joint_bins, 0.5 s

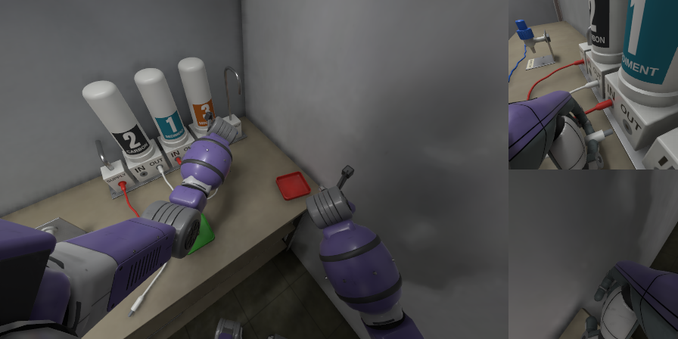R joints 26 13 -33 111 -20 -93 155, 478 -132 80, 76 24 -61, -14 -85 -51, 15, tips 17 26 107, 17 68 108, 6 43 74, -10 40 66. L joints 50 3 -2 65 -33 -101 140, 529 332 35, 38 20 -90, 70 -70 14, 1, tips 18 -35 106, 18 -57 108, 6 -46 62, -10 -44 55. Torso joints 485. Base. Head 14 52. Camera 131 18 589, 60 15 -79, 24 -97 0

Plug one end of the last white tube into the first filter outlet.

128 128 128 128 128 128 128 41 128 128 128 128 128 128 128 128 128 128 128 128 137 127 131 108 127 132 139 0 127 134 133 126 124 134 128 128 128 128 127 127 128 128 128 128 128 128
